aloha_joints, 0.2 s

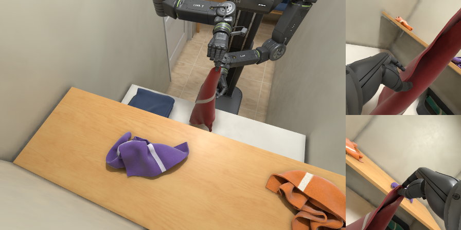R joints 83 33 -82 116 11 -79 81, 600 -41 527, 64 6 -76, 76 7 64, 0, tips 13 37 104, 13 49 106, 5 38 53, -8 36 47, -18 35 42. L joints 17 0 -52 88 -61 -65 159, 563 -38 303, 86 -46 -21, -47 -88 0, 22, tips 13 -16 104, 13 -63 106, 5 -37 62, -8 -34 56, -18 -33 50. Torso joints 942. Base. Camera 1051 -2 1009, -40 -22 -89, -37 93 -6
[0.305, 0.004, -0.913, 1.538, -1.068, -1.133, 2.768, 0.27, 0.013, -0.016, 0.104, 0.013, -0.063, 0.106, 0.005, -0.037, 0.062, -0.008, -0.034, 0.056, -0.018, -0.033, 0.050, 1.441, 0.574, -1.428, 2.016, 0.183, -1.373, 1.407, 0.00, 0.013, 0.037, 0.104, 0.013, 0.049, 0.106, 0.005, 0.038, 0.053, -0.008, 0.036, 0.047, -0.018, 0.035, 0.042, 0.942, 0.000, 0.000, 0.000]

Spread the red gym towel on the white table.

[0.305, 0.004, -0.913, 1.538, -1.069, -1.133, 2.768, 0.19, 0.013, -0.020, 0.105, 0.013, -0.056, 0.106, 0.005, -0.037, 0.063, -0.008, -0.033, 0.056, -0.017, -0.033, 0.050, 1.442, 0.574, -1.428, 2.017, 0.184, -1.373, 1.407, 0.00, 0.020, 0.076, 0.076, 0.024, 0.005, 0.075, 0.005, 0.037, 0.053, -0.008, 0.036, 0.047, -0.018, 0.034, 0.043, 0.942, 0.000, 0.000, 0.000]
